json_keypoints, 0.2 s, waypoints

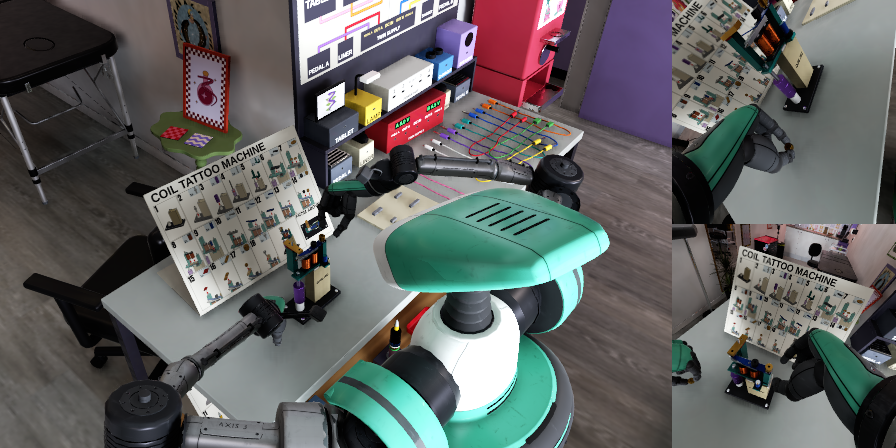R 462 -168 1092, 3 44 -90, 100 0 4, 14, tips 15 26 125, 15 67 125, 7 43 74, -10 40 66, -21 39 60. L 423 40 945, 2 -3 -100, -72 69 -4, 2, tips 15 -33 124, 16 -57 126, 7 -45 63, -11 -43 56, -22 -42 51. Base. Camera -223 566 1950, 51 -56 -65, -74 -67 0
{"right": {"points": [457.7, -220.9, 1199.8, 444.9, -168.5, 1091.3, 478.9, -168.3, 1092.7], "thumb": [14.8, 26.2, 124.5], "index": [15.0, 67.3, 125.4], "middle": [6.7, 43.1, 73.8], "ring": [-9.8, 40.3, 66.0], "little": [-21.2, 39.0, 59.6]}, "left": {"points": [419.8, 43.8, 1064.9, 414.5, 47.6, 944.5, 430.6, 32.1, 945.4], "thumb": [14.9, -33.3, 124.5], "index": [15.9, -56.7, 125.8], "middle": [6.7, -44.7, 63.0], "ring": [-10.5, -42.6, 56.2], "little": [-22.0, -41.6, 51.4]}, "base": [0.0, 0.0, 0.000]}

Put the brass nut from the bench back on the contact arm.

{"right": {"points": [457.8, -220.9, 1199.8, 445.2, -168.4, 1091.3, 478.8, -168.3, 1092.7], "thumb": [15.0, 26.1, 124.5], "index": [14.9, 67.6, 125.4], "middle": [6.6, 43.1, 73.6], "ring": [-9.9, 40.2, 65.1], "little": [-21.0, 38.9, 59.7]}, "left": {"points": [424.5, 37.0, 1095.3, 420.2, 40.1, 975.0, 434.0, 25.6, 975.8], "thumb": [16.1, -45.3, 121.1], "index": [18.1, -45.6, 121.3], "middle": [6.7, -44.6, 62.8], "ring": [-10.3, -42.4, 56.2], "little": [-21.2, -40.7, 52.0]}, "base": [0.1, 0.0, 0.000]}
